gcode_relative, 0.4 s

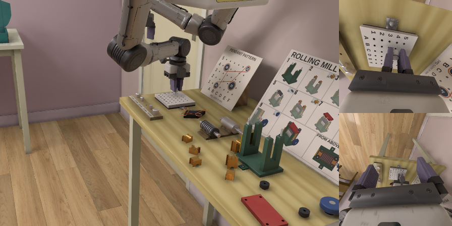R 512 -161 1019, 0 0 -100, 0 -100 0, 94. L 280 -151 852, 0 0 -100, -34 -94 0, 15. Base. Camera -666 905 1342, 62 -68 -39, -72 -69 6

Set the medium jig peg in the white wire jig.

T2 G91 G1 X-0.2 Y-0.5 Z-4.9 A0.0 B0.0 C0.0 S0.0
